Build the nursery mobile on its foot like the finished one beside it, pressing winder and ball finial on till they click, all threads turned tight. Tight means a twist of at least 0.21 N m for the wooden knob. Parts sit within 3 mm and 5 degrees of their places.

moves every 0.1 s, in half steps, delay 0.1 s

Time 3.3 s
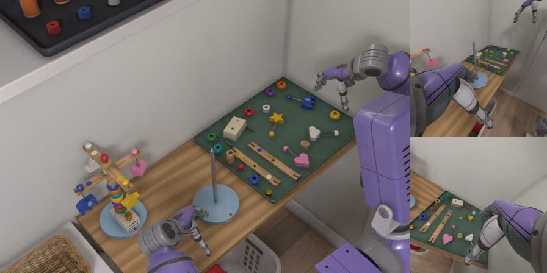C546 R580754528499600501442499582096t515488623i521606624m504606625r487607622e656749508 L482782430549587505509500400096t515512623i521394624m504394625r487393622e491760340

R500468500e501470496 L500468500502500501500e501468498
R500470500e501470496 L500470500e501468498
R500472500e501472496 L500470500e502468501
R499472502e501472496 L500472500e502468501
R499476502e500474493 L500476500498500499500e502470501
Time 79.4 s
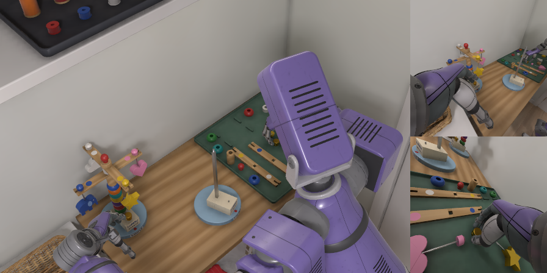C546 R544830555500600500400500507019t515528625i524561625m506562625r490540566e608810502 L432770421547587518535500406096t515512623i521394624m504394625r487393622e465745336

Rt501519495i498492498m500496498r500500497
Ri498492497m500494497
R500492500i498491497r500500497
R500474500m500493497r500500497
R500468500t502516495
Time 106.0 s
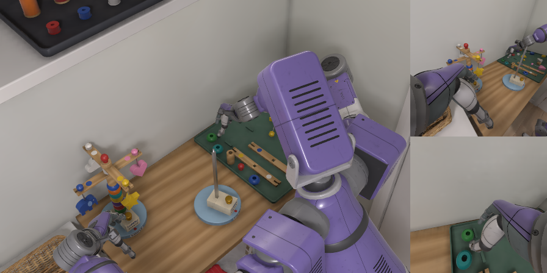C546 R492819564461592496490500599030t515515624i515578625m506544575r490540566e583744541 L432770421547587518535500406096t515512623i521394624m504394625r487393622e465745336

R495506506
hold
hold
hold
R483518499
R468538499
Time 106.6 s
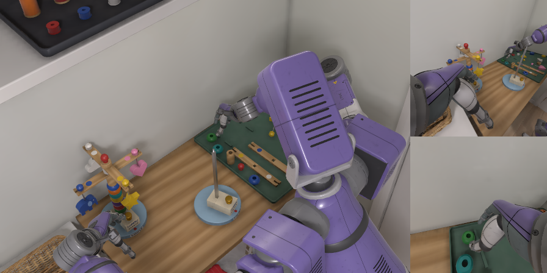C546 R491820565459591496490500599030t515515624i515578625m506544575r490540566e582745541 L432770421547587518535500406096t515512623i521394624m504394625r487393622e465745336

R470548500503500499500e454522495
R482548501e465520495
R494536499
R500522500
R500508500
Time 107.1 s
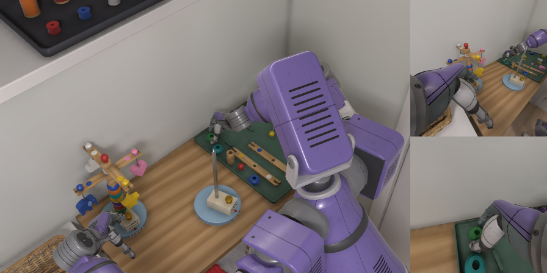C546 R486831565460592496490499599030t515515624i515578625m506544575r490540566e573750540 L432770421547587517535500406096t515512623i521394624m504394625r487393622e465745336

R500506500
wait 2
Rt500503500i500497500
Rt500505500i500495500
hold
Rt500505500i500495500
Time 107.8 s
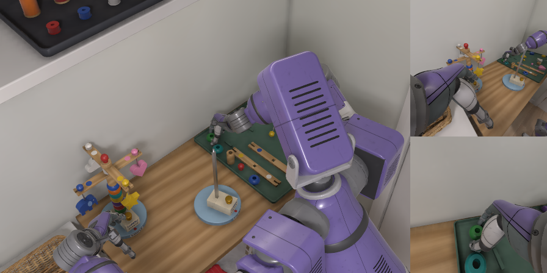C546 R486832565460591496490499599028t515516624i515576625m506544575r490540566e573751540 L432770421547587518535500406096t515512623i521394624m504394625r487393622e465745336

Rt500504500i500496500
Rt500504500i500496500
Rt499501500i499498500
Rt500504499i500496499m500500499
Rt500509498i501492498m500500497r500500497
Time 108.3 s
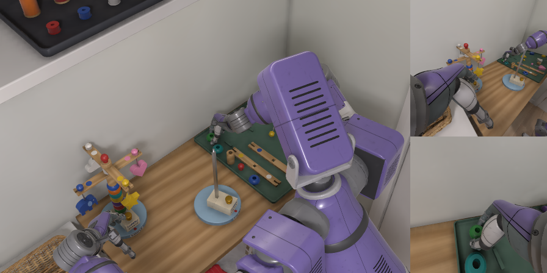C546 R486832565460591496490499599023t516519625i515572625m506543575r490540566e573751540 L432770421547587518535500406096t515512623i521394624m504394625r487393622e465745336

Rt500512498i501489498
R498496499t500508499i501494499m500500497r500500497
R498474499t499504500i500497500m500500497r500500497
R500446496500498500500m500500497
R501422478500488500500t500504499m500500497r500501497e531456505
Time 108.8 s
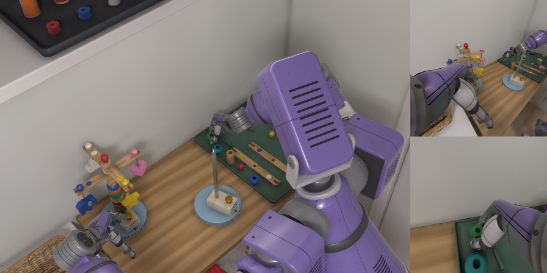C546 R485830565460591496490499599021t515520624i515571625m506544571r490541562e573750540 L432770421547587518535500406096t515512623i521394624m504394625r487393622e465745336

R503412455500476500500t501506499i501494499m500500497e538450504
R502414437500468500500e543452502
R502416426498464499500t501507499i501493499e544454500
R504420423498462499500t500509499i500492499m500501499r500501499e538458497
R504420423498460499500t501510498i501491498m500501498r500501498
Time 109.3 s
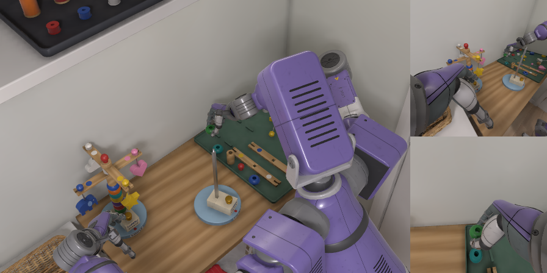C546 R486809553461591488469499595021t515521624i516571625m506544567r490542559e583739541 L432770421547587518535500406096t515512623i521394624m504394625r487393622e465745336

R501420424500460500500t501511499i501489498m500501497r500501498
R501422424498460499500t501512498i502488497r500501498
R501422424498460499500i501488497m500500498
R502420422498460499500r500500499e519462491
R501422424498462499500e513460490
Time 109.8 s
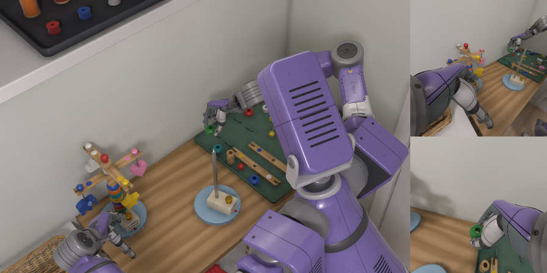C546 R487788532468592475438500578021t515521625i515570625m506545564r490543557e591730539 L432770421547587518535500406096t515512623i521394624m504394625r487393622e465745336

R502418422499460502500e508460488
R502422422500460500500e502466490
R501426424498460499500
R500434428498462499500
R500442432498462499500
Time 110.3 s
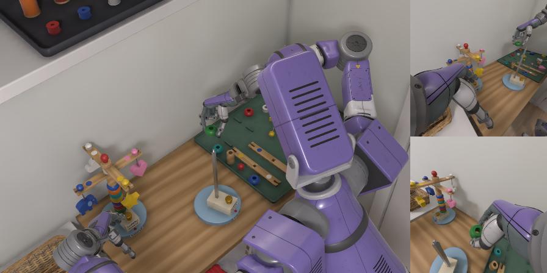C546 R488767511479592466414500551021t516521625i515570625m506545563r490543556e592720537 L432770421547587518535500406096t515512623i521394624m504394625r487393622e465745336

R501456435498460499500
R504472438500460500500
R503496449500464500500t500511498i502490498
R503512460498470499500t500510498i502491498
R503518475497478501500t500509498i501492498
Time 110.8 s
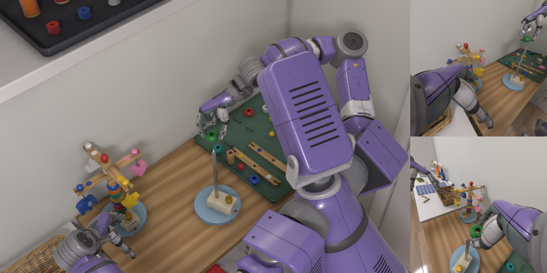C546 R489758494492592461402500519021t516521625i515570625m506545563r490543556e587718536 L432770421547587518535500406096t515512623i521394624m504394625r487393622e465745336

R501516487499486502500t499506499i500495499m500500501r500500501e495506502
R502510496500494500500t500506499m500500502r500499502
Rm500500503
Rr500499502
hold
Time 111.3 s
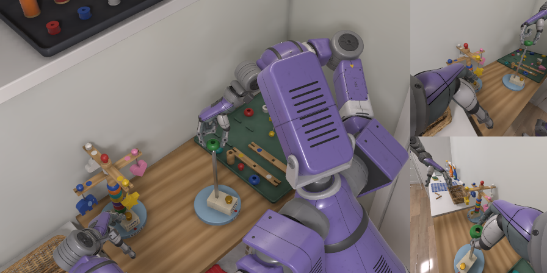C546 R489761490497591460400500507022t515521624i515571625m506545565r490542558e585720537 L432770421547587518535500406096t515512623i521394624m504394625r487393622e465745336

hold
R499512497501500498500
R500524496502500496500
R502530496502500496500
R501534498
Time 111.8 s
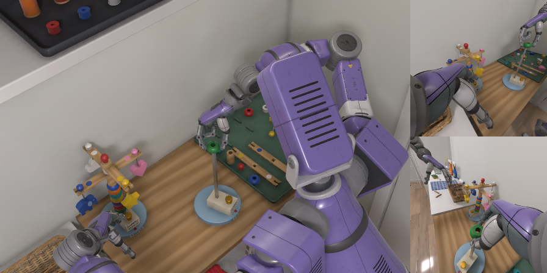C546 R489763490498592460400501508022t515521624i515571625m506545566r490542559e584720537 L432770421547587518535500406096t515512623i521394624m504394625r487393622e465745336

R500548500
R500566500
R499582502e489524506
R500596500e486528507
R500600500e483532510
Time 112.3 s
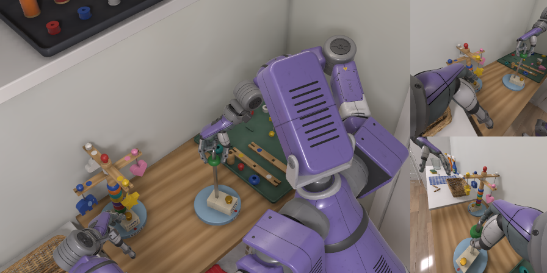C546 R489781490499592460400502508021t515521624i515571625m506545566r490542559e582725538 L432770421547587518535500406096t515512623i521394624m504394625r487393622e465745336

R500600500
R500598500i501494499m500499501
R500598500
R502590501
R502580501e484542502
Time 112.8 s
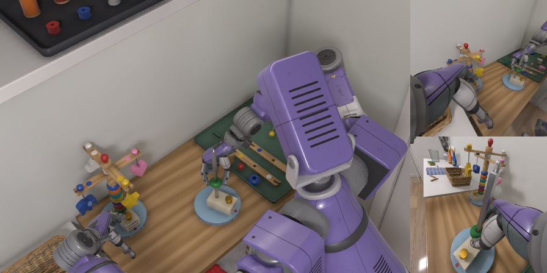C546 R489807490499592460400502507021t515521624i515571625m506544567r490542559e577736540 L432770421547587518535500406096t515512623i521394624m504394625r487393622e465745336

R500564500
R500546500
R500532500
R500518500
R500508500
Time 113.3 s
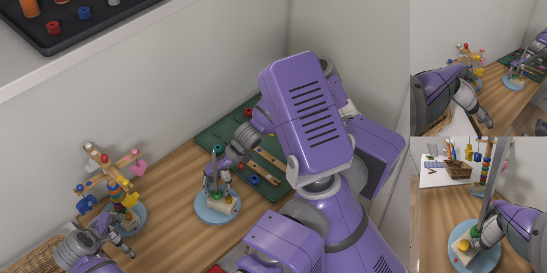C546 R489820490499592460400502508021t515521624i515571625m506544567r490542559e574745540 L432770421547587518535500406096t515512623i521394624m504394625r487393622e465745336

hold
Rt501507499
Rt501508499i501493499m500501499r500500499
Rt501510498i501491498m500501498r500501498
Rt501511498i501490498m500501497e506518501
Rt501513498i501489498r500501498e517540501
Rm500500498e522552499
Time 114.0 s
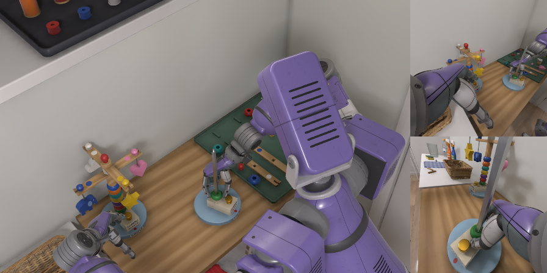C546 R489821490498592460400502508021t515521624i515570625m506545564r490543557e575747541 L432770421547587518535500406096t515512623i521394624m504394625r487393622e465745336

Re521554496
Re520552496
Re519554493
Re516552489
Re514552489
